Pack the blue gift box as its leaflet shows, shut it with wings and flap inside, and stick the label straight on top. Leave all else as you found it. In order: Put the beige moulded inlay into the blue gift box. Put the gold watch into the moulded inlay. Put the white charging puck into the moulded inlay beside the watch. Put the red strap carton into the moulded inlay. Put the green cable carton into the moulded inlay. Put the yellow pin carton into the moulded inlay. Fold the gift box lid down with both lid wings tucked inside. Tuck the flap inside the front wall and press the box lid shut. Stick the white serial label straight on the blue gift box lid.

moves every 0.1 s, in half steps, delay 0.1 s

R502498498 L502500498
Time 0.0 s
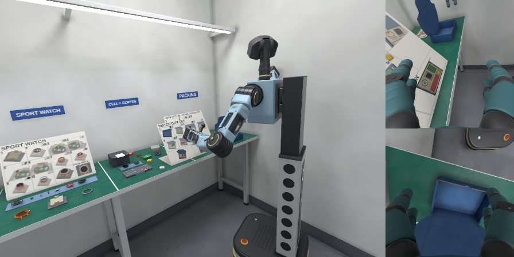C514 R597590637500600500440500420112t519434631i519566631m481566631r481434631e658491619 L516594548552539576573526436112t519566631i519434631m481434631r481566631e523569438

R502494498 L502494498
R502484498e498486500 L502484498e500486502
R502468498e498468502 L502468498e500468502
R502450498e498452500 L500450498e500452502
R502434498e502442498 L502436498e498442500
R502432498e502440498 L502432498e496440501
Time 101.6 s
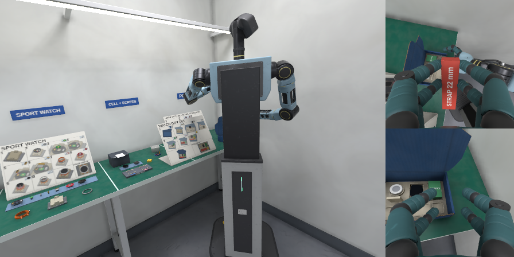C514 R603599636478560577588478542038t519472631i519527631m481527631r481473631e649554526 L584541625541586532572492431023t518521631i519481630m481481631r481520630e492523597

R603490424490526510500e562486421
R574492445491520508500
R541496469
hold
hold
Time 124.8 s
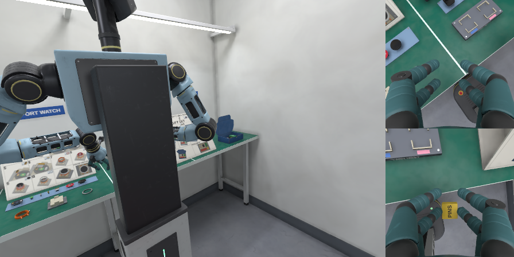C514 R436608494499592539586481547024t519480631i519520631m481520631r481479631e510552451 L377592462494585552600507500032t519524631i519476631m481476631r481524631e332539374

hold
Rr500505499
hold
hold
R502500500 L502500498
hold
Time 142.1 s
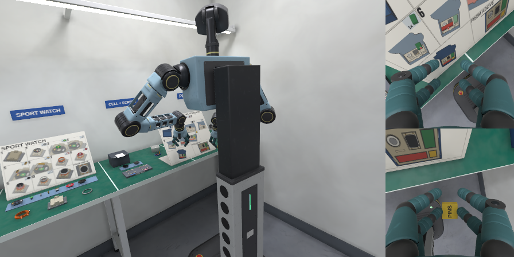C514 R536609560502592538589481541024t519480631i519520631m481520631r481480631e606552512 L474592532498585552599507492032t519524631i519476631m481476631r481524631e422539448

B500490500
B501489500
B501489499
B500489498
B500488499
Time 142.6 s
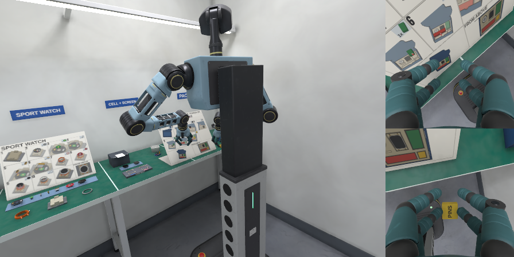C514 R541609563502592538589481541024t519480631i519520631m481520631r481480631e610552515 L479592536498585552599507492032t519524631i519476631m481476631r481524631e427539451

Rr500509498 B500487499
B501486499
B500486498
B500486499
B500485499
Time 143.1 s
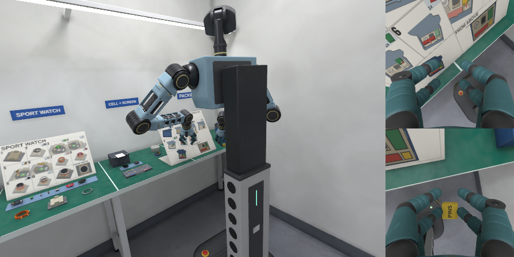C514 R547609567502592538589481541024t519480631i519520631m481520631r481480631e616552518 L485592540499585552599507492032t519524631i519476631m481476631r481524631e433539456

B501484499
B501484498
Rr500509497 B501484498
B500484498
B500483499
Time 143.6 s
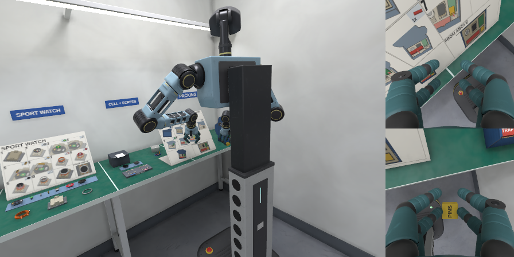C514 R554609571503592538590481540024t519480631i519520631m481520631r481480631e624552523 L492592544499585552599507491032t519524631i519476631m481476631r481524631e440539461

B500483499
B501482499
B501482498
Rm500491498 B501482498
B500482498
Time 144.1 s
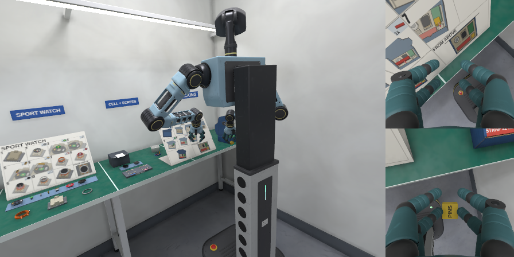C514 R563609577503592538590481539024t519480631i519520631m481520631r481480631e632552527 L501592550499585552599507491032t519524631i519476631m481476631r481524631e447539467

B500482498
Rr500508497 B500482498
B501482499
B501481499
B501481498
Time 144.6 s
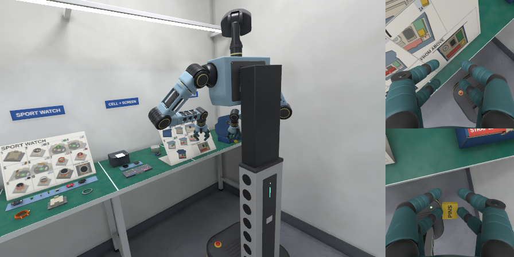C514 R571608581503592538590481539024t519480631i519520631m481520631r481480631e640552532 L509592555499585552599507490032t519524631i519476631m481476631r481524631e455539472

Rm500491497 B500481498
B500482498
B500482499
Rm500491497 B501482499
B501482498
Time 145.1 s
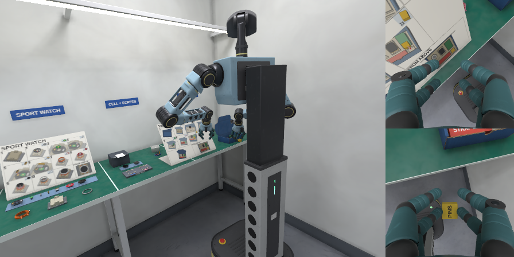C514 R581608587503592538590481538024t519480631i519520631m481520631r481480631e649552537 L518592561500585552599507489032t519524631i519476631m481476631r481524631e464539478

B501482498
B500482498
B500482499
Rr500509498 B500483499
B501483499
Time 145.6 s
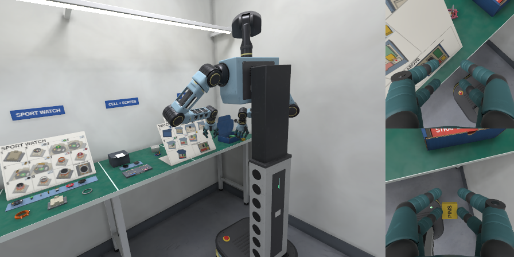C514 R589608591504592538591481538024t519480631i519520631m481520631r481480631e657552541 L527592566500585552599507489032t519524631i519476631m481476631r481524631e471539483

B501484498
B500484498
B500485498
B500485499
B501485499
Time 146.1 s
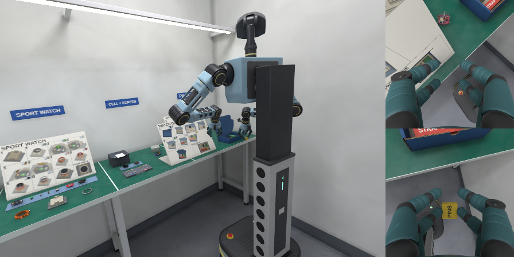C514 R596608595504592538591481537024t519480631i519520631m481520631r481480631e664552545 L533592570500585552599507488032t519524631i519476631m481476631r481524631e478539488

B501485499
B500486499
Rm500492497 B500487499
B500487499
B501488498
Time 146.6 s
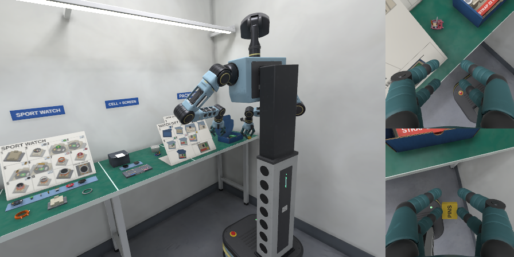C514 R603608599504592538591481537024t519480631i519520631m481520631r481480631e671552548 L540592575501585552599507488032t519524631i519476631m481476631r481524631e485539493

Rm500492498 B500489499
B500489499
B500489499
Rr500509497 B501490499
B500492499
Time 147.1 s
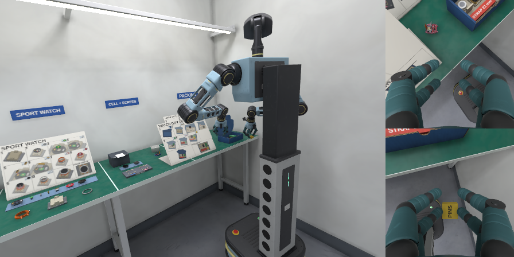C514 R608608602504592538591481537024t519480631i519520631m481520631r481480631e676552551 L545592578501585552599507488032t519524631i519476631m481476631r481524631e489539496

B500492499
B500493499
B501493500
B500494500
B500494500
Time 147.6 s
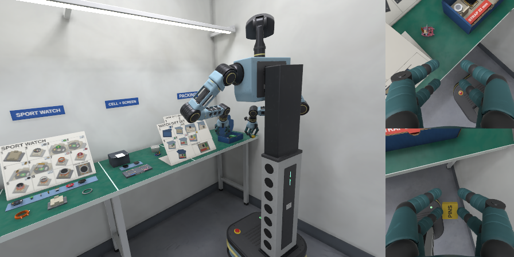C514 R611608604504592538591481537024t519480631i519520631m481520631r481481631e679552553 L548592579501585552599507487032t519524631i519476631m481476631r481524631e493539498

B500496499
B500496499
Rm500491497
B500498500
hold
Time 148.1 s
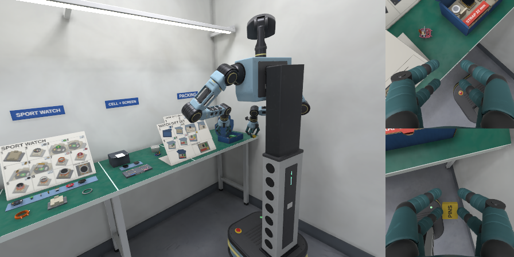C514 R613608605504592538591481536024t519480631i519520631m481520631r481480631e680552553 L550592580501585552599507487032t519524631i519476631m481476631r481524631e494539499

Rr500508497
hold
hold
R480488536496496501500
R460478576492492501500
R441472609490486500500m500491498
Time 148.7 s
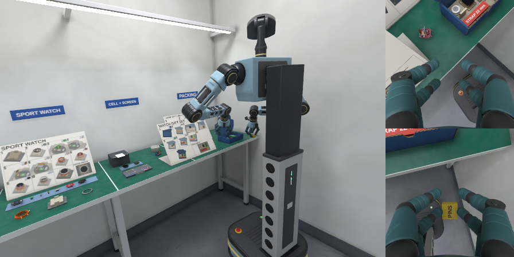C514 R609607611503593536590482539024t519480631i519520631m481520631r481480631e677554557 L550592580501585552599507487032t519524631i519476631m481476631r481524631e494539499

R433472621491482497500e421518595
R431480621497478496500e421508597
R429490620505474493500e422500592
R428510614511472492500r500508498e422494580
R432526603513472492500e427490569
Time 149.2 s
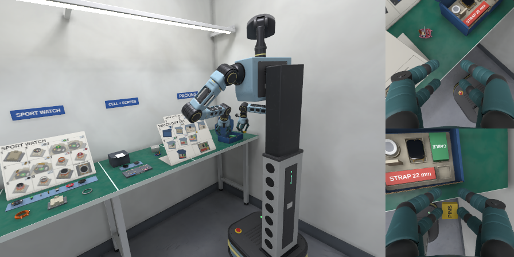C514 R597605634502594535583479551024t519480631i519520631m481520631r481480631e661556575 L550592581501585552599507487032t519524631i519476631m481476631r481524631e494539499

R451526571511478494500m500491497
R474516539
Rr500509498
hold
hold
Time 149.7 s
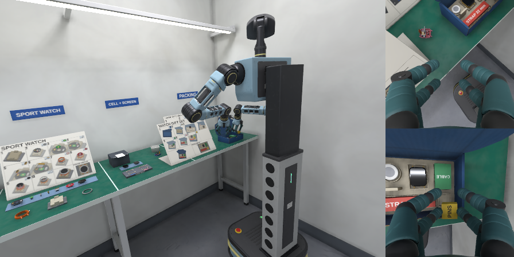C514 R591608644501592540577474558024t519480631i519520631m481519631r481480631e655555581 L550592580501585552599507487032t519524631i519476631m481476631r481524631e494539499

hold
hold
hold
hold
hold
R496516503500500502500m500492497
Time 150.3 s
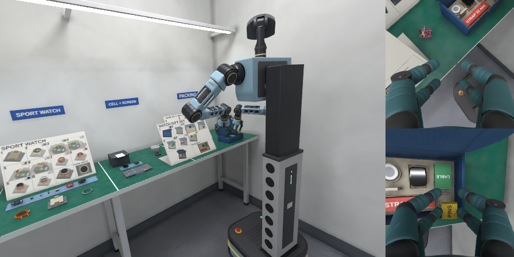C514 R591608644501592540577474558024t519480631i519520631m481519631r481480631e655555581 L550592580501585552599507487032t519524631i519476631m481476631r481524631e494539499

R493532507503500504500r500510497
R493542507
R496542503
R500538498
R502532498
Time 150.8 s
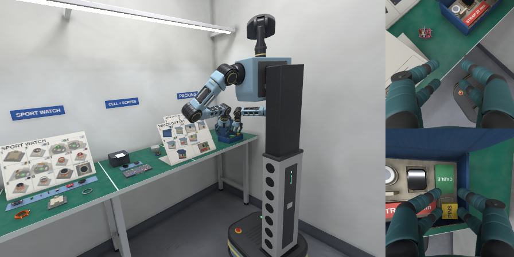C514 R590615645500591541578474558024t519480631i519520631m481520631r481480631e653555580 L550592580501585552599507487032t519524631i519476631m481476631r481524631e494539499

R502520498
hold
Rm500492498
hold
Rr500510496
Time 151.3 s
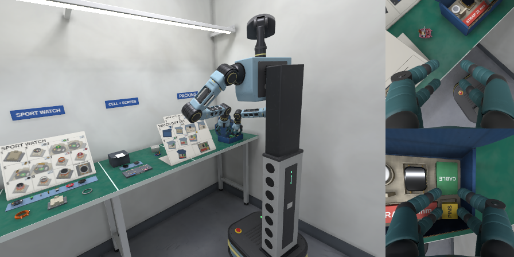C514 R590618645500591541577474558024t519480631i519520631m481520631r481480631e652555580 L550592580501585552599507487032t519524631i519476631m481476631r481524631e494539499

hold
hold
Rr500509497
hold
Rr500508497
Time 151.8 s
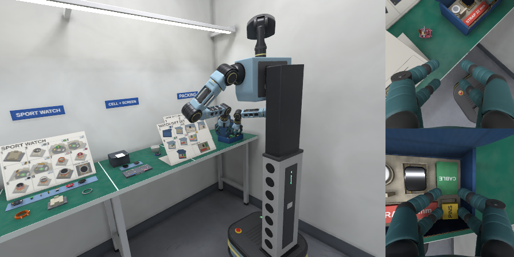C514 R590618645500591541578474558024t519480631i519520631m481520631r481481630e652555580 L550592580501585552599507487032t519524631i519476631m481476631r481524631e494539499

Rm500491497
hold
Rr500508498
Rm500491497
hold
Rt500494500i500506501m500497498r500502499
Ri500506500m500499498r500501499
Ri500505500m500500498r500500499
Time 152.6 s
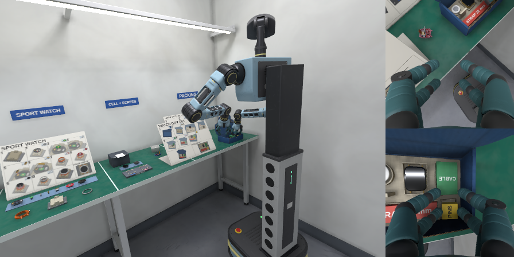C514 R590618645500591541578474558033t519475631i519524631m481521630r481479631e652555580 L550592580501585552599507487032t519524631i519476631m481476631r481524631e494539499

Rm500500499r500499499
Rm500501500
Rm500501500r500498500
Rm500502501r500498500
Rm500503501r500497500
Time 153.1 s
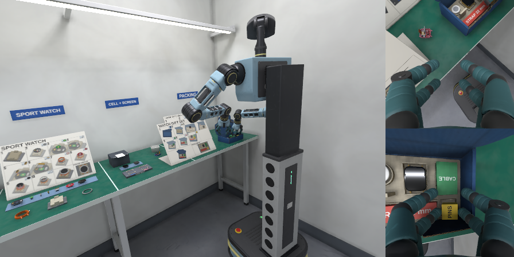C514 R590618645500591541578474558035t519474631i519526631m481522630r481478630e652555580 L550592580501585552599507487032t519524631i519476631m481476631r481524631e494539499

Rm500503501r500497501
Rm500503501r500496501
hold
Rr500496501
Rr500495501
hold
Rr500494502
R502496498m500499500r500496501 L500496502498500502500
R502476498t500504499i500495499m500494499r500503500 L499478529492498512500
R502454498t500508498i500489497m500488497r500510497 L496456560484498525500
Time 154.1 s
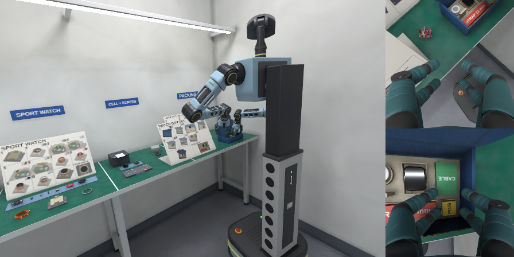C514 R590618645500591541577474558035t519474631i519526631m481525631r481476631e653555580 L550592581500585552599507487032t519524631i519476631m481476631r481524631e495539501

R505430493498490500500t500511497i500483495m500484495r500517495 L496438586475496535500
R512418490494478499500t500498501i500502501m500503501r500498501e536488518 L496430598470496540500
R520414497487466496500 L495434602469496542500
R524412510485460496500 L493442601470498540500e566468651
R523412529483456495500r500494501 L486456596473506523500e546460614
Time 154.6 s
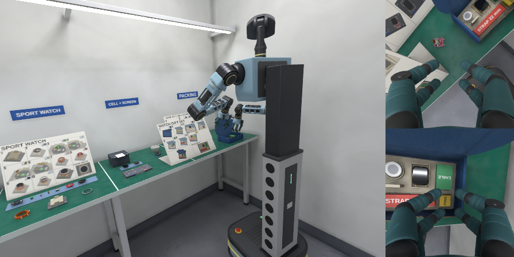C514 R592602644495593536568477570029t519476631i519522631m481521631r481479631e660553583 L548580600475591535594531486032t519524631i519476631m481476631r481524631e506539529

R521414543481454495500 L479472589478516502500
R519414552481452495500 L472490584483526481500
R520414556481452495500m500501500 L465506583485530470500
R520416556483452495500 L461516584486532464500
R520418557483452497500 L461522584487532462500
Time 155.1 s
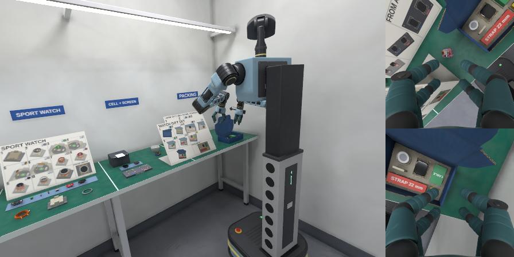C514 R596587652489597522544484589032t519476631i519524631m481524631r481476631e662545595 L544578616484596524592523469032t519524631i519476631m481476631r481524631e510532541

R516432558483452497500 L469530578490528465500
R510450559484452499500 L479536570493524471500
R503474554486452500500 L495548552495516481500
R497494551489452504500 L508552537
R492512550493452505500 L511542518501504496500
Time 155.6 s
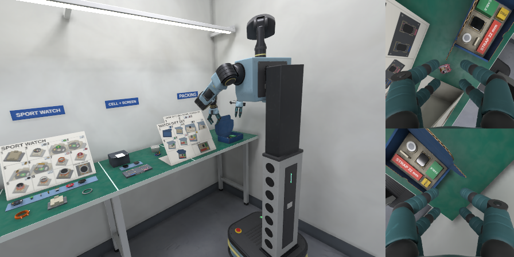C514 R598577664485599507511495599032t519476631i519524631m481524631r481476631e657536606 L540585631508598516588501453032t519524631i519476631m481476631r481524631e517529549

R490524548493452505500 L507524507
R484536539495456505500
R480544528497464505500
R475550510498476502500
R475554496 L499500496
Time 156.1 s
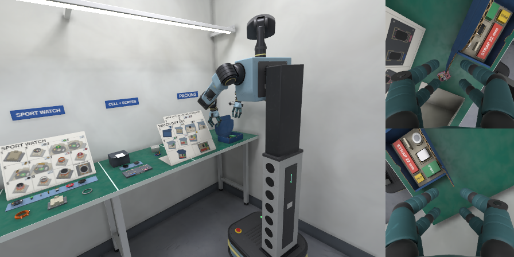C514 R595584673481598495479501598032t519476631i519524631m481524631r481476631e648531611 L541590633509598517588500452032t519524631i519476631m481476631r481524631e519529549

R482542489
R490524490
hold
hold
hold
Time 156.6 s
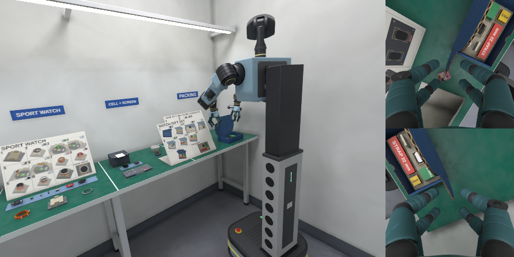C514 R593590672481598495477500597032t519476631i519524631m481524631r481476631e645532610 L542590633509598517588500452032t519524631i519476631m481476631r481524631e519529549

R499498496
hold
hold
L500498498
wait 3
R502498489500514502500t500505500i500495500m500495500r500504500 L505498491504484499500t500496500i500504500m500504500r500496500
R503498483501528504500r500505500 L508500487506470497500
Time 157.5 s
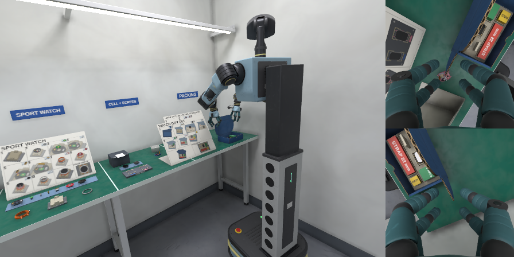C514 R593590672481598495477500597032t519476631i519524631m481524631r481476631e646532610 L542590633509598517588500452032t519524631i519476631m481476631r481524631e519529549

R503498483501528504500t500505500i500495500m500495500 L508500487506472497500t500496500i500504500m500504500
Rt500505500i500495500m500495500r500505500 Lt500496500i500504500m500505500r500496500
Rt500505500i500495500m500495500r500505500 Lt500496500i500504500r500496500
R499500496t500505500i500495500m500495500 L500498498500498500500t500496500i500504500m500504500
Rt500505500i500495500m500495500r500505500 Lt500496500i500504500m500504500r500496500
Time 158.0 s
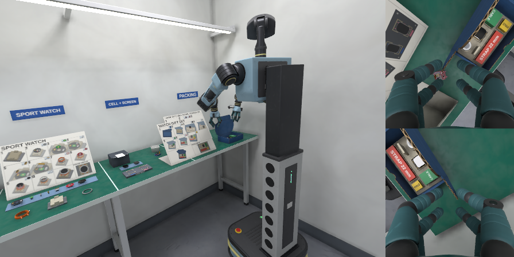C514 R593590670479598498491500600016t519484631i519516631m481516631r481483631e649535608 L543590632508598520593500464019t518517631i519482631m481482631r481518631e518532547

Rt500505500i500495500m500495500r500505500 Lt500496500i500504500m500504500r500496500
Rt500505500i500495500m500495500 Lt500496500i500504500m500504500
Rt500506500i500495500m500495500r500505500 Lt500496500i500504500m500504500r500496500
Rt500506500i500495500m500495500r500505500 Lt500496500i500504500m500504500r500496500
R499498494t500505500i500497500m500495500 Lt500496500i500504500m500504500
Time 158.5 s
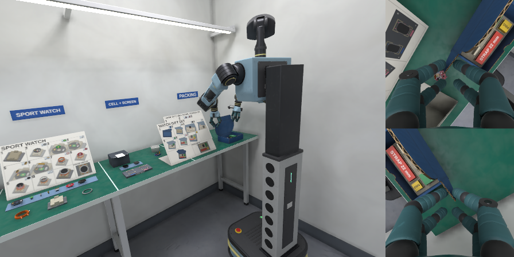C514 R593590670479598498491500600002t519492632i519510632m481509631r481490631e649535608 L543590632507598520594500465007t518511631i519488631m481488631r481512631e518531547

Rt500500499i500500499m500495500r500505500 Lt500496500i500501500m500504500r500496500
R499498494t500499499r500505500 Lt500496500i500498500m500504500r500496500
Rt500505498i500491497m500495498r500505498 Lt500501500i500498500m500504500
Rt500510496i500485494m500489494r500510494 Lm500499500r500496500
Rr500510494 Lr500496500
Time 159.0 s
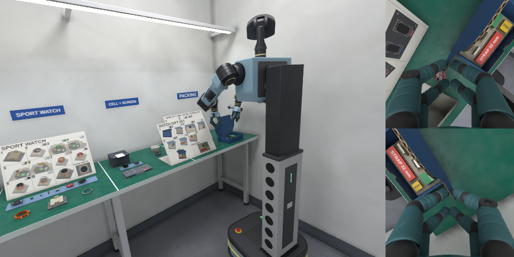C514 R593590670479598498491500600000t519493631i519510631m481506632r481493631e649535608 L543590632507598520594500465005t518508631i519487631m481493631r481508631e518531547

Lt500498499i500503499m500503499r500498499
Rt500509496i500487494 Lt500493498i500509497m500510496r500493497
R499498496500504502500i500486494m500490494r500510495 Lt500490496i500515494m500516493r500488494
R500498490501516504500m500489494 Li500513495r500489494
R503498483501530504500r500511495 Lr500488494
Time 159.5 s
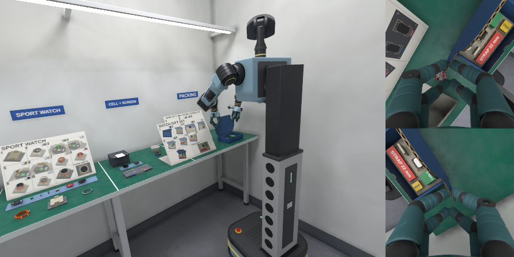C514 R593590670479598498492500600000t518495631i519509631m481505630r481494630e649536607 L543590632507598520594500465000t518506630i519491630m481495630r481506630e518531547

R504498477501540506500i500485493 Lt500493497i500511495
R504498475501544506500m500488494 L501498496502496500500m500513494
R502500473499544508500t500509496i500484493 L507500493505484495500t500492497i500512495e495504493
R500500474501544508500r500512495 L512500490509468492500i500512494m500514493r500487493e491512483
R497502472501544508500t501510496i500483492m500487493r500513494 L518502487512460488500i500513494
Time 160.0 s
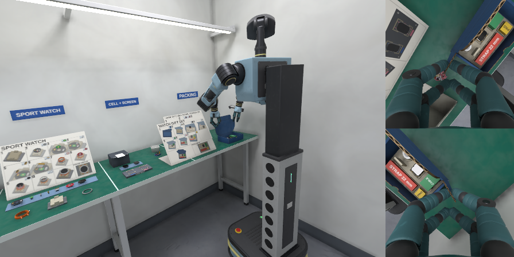C514 R594590666475597506522500598000t518495631i519509631m481505630r481494630e655541602 L543590632507597523596499471000t518505630i519491630m481495630r481506630e517532546

R497502468504544510500t501510495i500482491m500486492r500514493 L520502486514456486500i500514493m500515492r500486493
R494502466506544511500i500481491e529526465 L522502488515456483500
R496502464508542513500 L525502490519458479500
R496506462513542514500i500482491m500486493 L527504491523460478500
R497510460515540516500 L531506491525462478500
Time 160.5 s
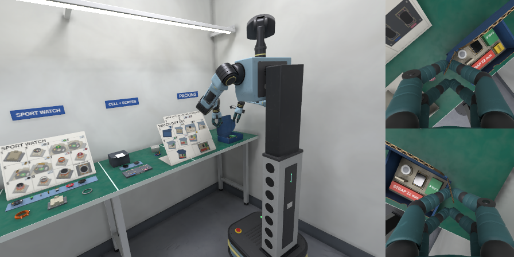C514 R593591661472594517548498588000t519496630i519509631m481505630r481494630e661546594 L547590630510594534600490498000t518505630i519491630m481495630r481506630e515539538

R500516453517536519500 L533508490527462477500
R506520450522530523500 L536510488531466479500
R512528449526522524500 L542516485536470484500
R518532450530514523500 L545520480541476491500
R521538454530506521500 L548528472541486503500
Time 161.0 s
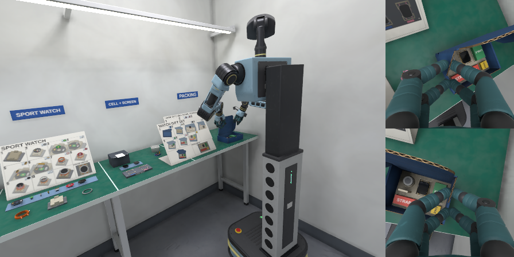C514 R594595652464584540568494573000t520496630i519509631m481505630r481494630e670552578 L555593628511582557595474519000t518505630i519491630m481495630r481506630e518548527

R521540458527502518500 L547534466539494516500t501492496
R520542464525500514500 L542540462533502527500e530532448
R517544467522502510500 L538544461528504534500e531526458
R515546471520502509500 L534550462522506537500e535522466
R516548473520502509500 L530554464519506537500e549524463
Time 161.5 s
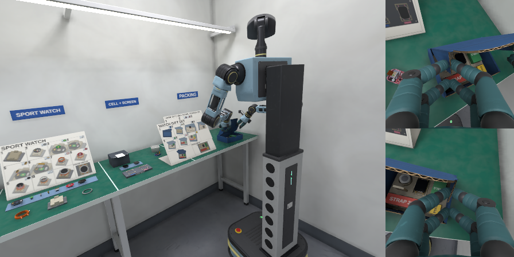C514 R598602646457572555571489570000t520496630i519508631m481505630r481494630e677553563 L562601622498568574598486516000t519505630i519491629m481495630r481506630e524554516

R514550477520502509500 L525558467517504538500e559526466
R515548481518502509500 L522556472514504534500e558522472
R510536486513502506500 L515540479508502525500i500513495
hold
Rt498509496i501483492
